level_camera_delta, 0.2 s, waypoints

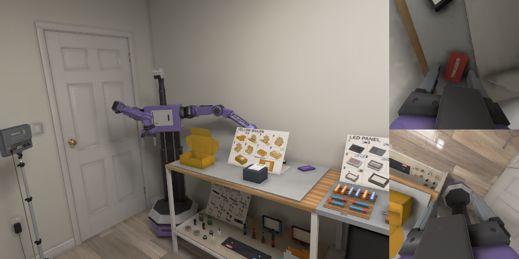R -387 465 1832, 0 100 0, -99 0 13, 84. L 475 623 1883, 10 96 -25, -92 0 -38, 68. Base. Camera 655, -1 20 98, 100 6 0

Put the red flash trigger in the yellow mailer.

R499500500 L501504499499500499500 B500500500
